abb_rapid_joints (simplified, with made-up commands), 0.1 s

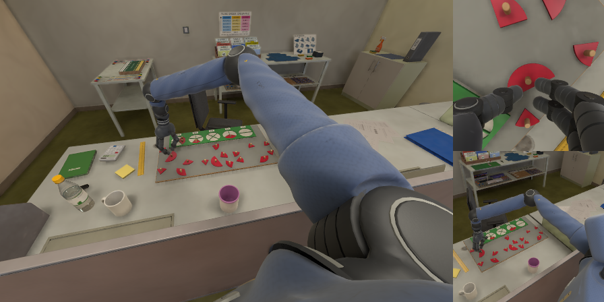R joints 98 23 -118 71 -66 18 36, 937 -178 67, -2 7 -100, -23 97 7, 15, tips 0 -20 176, 15 18 178, -15 18 178. Torso joints 654. Base. Head -34 42. Camera 128 -51 727, 62 -41 -67, -55 -83 0
MoveAbsJ [98.1,23.3,-118.1,71.0,-66.1,17.9,36.0], v10, fine, tool0;
g_MoveTo 15.2;
Set_thumb [0.0,-19.8,176.3];
Set_index [15.2,18.0,178.0];
Set_middle [-15.2,17.8,177.9];
Set_torso [654.3];
Set_base [0.0,0.0,0.0];
Set_head [-33.6,41.7];

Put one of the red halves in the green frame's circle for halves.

MoveAbsJ [97.6,23.3,-118.1,70.9,-65.8,17.6,36.0], v20, fine, tool0;
Set_thumb [0.0,-19.5,176.7];
Set_index [15.2,18.1,177.9];
Set_middle [-15.2,17.7,178.2];
Set_head [-33.4,41.7];
